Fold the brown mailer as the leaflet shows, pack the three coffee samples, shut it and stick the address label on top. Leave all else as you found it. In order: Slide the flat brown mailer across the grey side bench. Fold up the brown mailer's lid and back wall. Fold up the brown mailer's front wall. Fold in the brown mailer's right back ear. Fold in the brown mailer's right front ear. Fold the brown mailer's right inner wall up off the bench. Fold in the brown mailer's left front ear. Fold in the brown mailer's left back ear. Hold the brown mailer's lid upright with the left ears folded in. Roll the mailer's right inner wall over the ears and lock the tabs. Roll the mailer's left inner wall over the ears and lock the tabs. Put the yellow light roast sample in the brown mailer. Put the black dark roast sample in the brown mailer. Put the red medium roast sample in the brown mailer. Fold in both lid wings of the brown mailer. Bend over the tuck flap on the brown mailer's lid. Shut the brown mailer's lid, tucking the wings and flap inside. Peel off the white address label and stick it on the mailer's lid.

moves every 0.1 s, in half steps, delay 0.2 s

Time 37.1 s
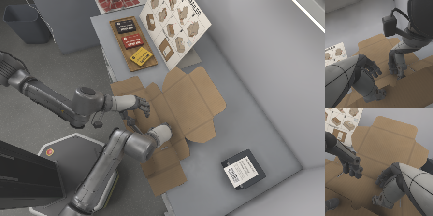C565 R515700314485595529590502543032t515527634i525575635m506575636r489573630e446655219 L496689324540591488414532460044t514478634i525417636m507417636r489417631e374657354

L493496504496496511500t500500499i500496500m500496500r500496500
Rr496515505 L481492503493494521500t499506500i500493500m500493500r500493500e513500518
L472500503492494529500t498513500i500490500m500490500r500490500e521496534
Rm500501500r496516505 L471510505491496531500t497517500i500490500m500490500r500490500e521496528
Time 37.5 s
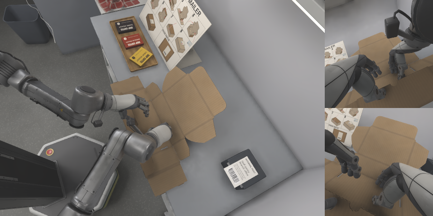C565 R514700314485595529590502543032t515527634i525575635m506575636r489573631e446655219 L495688324536592486413527458046t514477633i525415636m507415636r489415631e374657354

L481520503493506530500t498515500e521496523
Rr496517505 L491524500494518528500t498510500e522498518
L496524497493522526500t499505500
Rm500499499r497518505 L497526495492522524500
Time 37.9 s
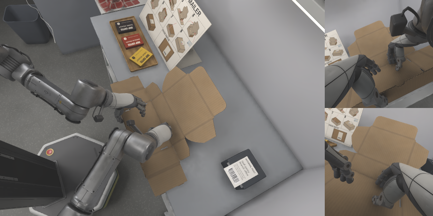C565 R514700314485595529590502543033t515527634i525575635m506576636r488573631e446655219 L488691324512597479408503461078t511498633i525404636m507404636r489403631e380656360

L498530492494528514500t500499500
L499532489498532505500
Rr496519505 L500530491501524502500t500497500
L503526496500514500500
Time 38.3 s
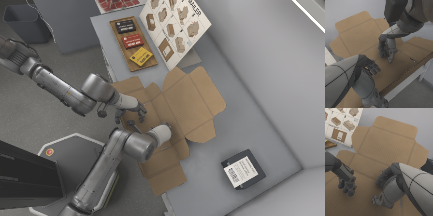C565 R514700314485595529590502543032t515527634i525575635m506575635r489573631e446655219 L487696322498597474403492478079t510499633i525403636m507404636r489403631e384655366

Rr496520504 L503524496500510500500t500497501
L500526496499508503500t500497500
L498526496497506504500t501496501
Rr497519504 Lm501497501r500497501
